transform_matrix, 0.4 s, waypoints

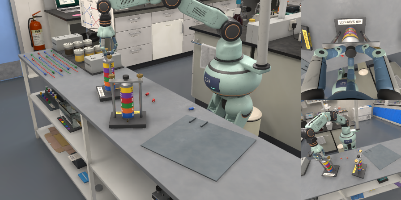R 625 -232 254, 1 -1 -100, -68 -73 0, 28, tips 0 -22 146, 19 11 146, -20 12 146. Base. Camera 1161 1389 783, -40 -81 -44, -89 45 -2
matrix: 0.732 -0.681 0.007 0.625 -0.681 -0.732 -0.008 -0.232 0.011 0.001 -1.000 0.254; gripper: 0.028; thumb: 0.000 -0.022 0.146; index: 0.019 0.011 0.146; middle: -0.020 0.012 0.146
base: 0.000 0.000 0.000

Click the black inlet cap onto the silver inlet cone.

matrix: 0.732 -0.681 0.006 0.618 -0.681 -0.732 -0.008 -0.230 0.010 0.001 -1.000 0.287; gripper: 0.048; thumb: 0.000 -0.031 0.147; index: 0.027 0.016 0.147; middle: -0.027 0.016 0.147
